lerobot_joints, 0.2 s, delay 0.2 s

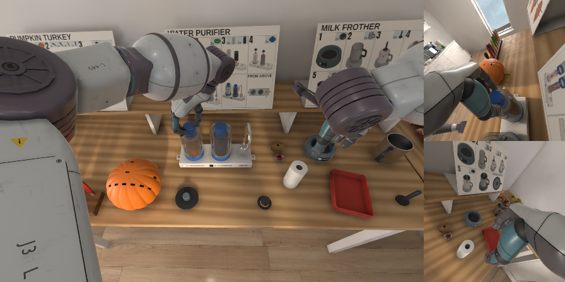R joints 148 57 -112 141 91 -115 157, 476 -283 309, 0 0 -100, 18 -98 0, 72, tips 21 12 153, 30 104 155, 6 105 155. L joints 136 12 -122 81 103 -102 162, 765 60 219, 2 -1 -100, 22 -98 2, 36, tips 20 -28 153, 30 -87 155, 5 -83 154. Torso joints 451. Camera 272 104 741, 60 -15 -79, -30 -95 -4
{"right_j1.pos": 148.2, "right_j2.pos": 57.1, "right_j3.pos": -112.1, "right_j4.pos": 141.1, "right_j5.pos": 91.2, "right_j6.pos": -115.1, "right_j7.pos": 157.2, "right_grip.pos": 60, "right_thumb_x.pos": 21.5, "right_thumb_y.pos": 12.3, "right_thumb_z.pos": 153.3, "right_index_x.pos": 29.8, "right_index_y.pos": 104.4, "right_index_z.pos": 155.0, "right_middle_x.pos": 5.8, "right_middle_y.pos": 104.8, "right_middle_z.pos": 154.5, "left_j1.pos": 135.7, "left_j2.pos": 12.2, "left_j3.pos": -121.5, "left_j4.pos": 81.1, "left_j5.pos": 103.2, "left_j6.pos": -102.0, "left_j7.pos": 162.5, "left_grip.pos": 30, "left_thumb_x.pos": 20.1, "left_thumb_y.pos": -28.4, "left_thumb_z.pos": 153.0, "left_index_x.pos": 29.7, "left_index_y.pos": -87.2, "left_index_z.pos": 155.0, "left_middle_x.pos": 5.4, "left_middle_y.pos": -82.6, "left_middle_z.pos": 153.7, "t1.pos": 450.8}

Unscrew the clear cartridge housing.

{"right_j1.pos": 148.2, "right_j2.pos": 57.2, "right_j3.pos": -112.1, "right_j4.pos": 141.1, "right_j5.pos": 91.2, "right_j6.pos": -115.0, "right_j7.pos": 157.0, "right_grip.pos": 61, "right_thumb_x.pos": 21.6, "right_thumb_y.pos": 11.9, "right_thumb_z.pos": 153.3, "right_index_x.pos": 29.8, "right_index_y.pos": 104.6, "right_index_z.pos": 155.0, "right_middle_x.pos": 5.8, "right_middle_y.pos": 105.1, "right_middle_z.pos": 154.5, "left_j1.pos": 134.8, "left_j2.pos": 11.3, "left_j3.pos": -121.1, "left_j4.pos": 78.3, "left_j5.pos": 105.8, "left_j6.pos": -104.2, "left_j7.pos": 165.6, "left_grip.pos": 18, "left_thumb_x.pos": 26.1, "left_thumb_y.pos": -60.4, "left_thumb_z.pos": 144.0, "left_index_x.pos": 29.2, "left_index_y.pos": -63.2, "left_index_z.pos": 147.9, "left_middle_x.pos": 6.0, "left_middle_y.pos": -74.3, "left_middle_z.pos": 150.9, "t1.pos": 450.7}
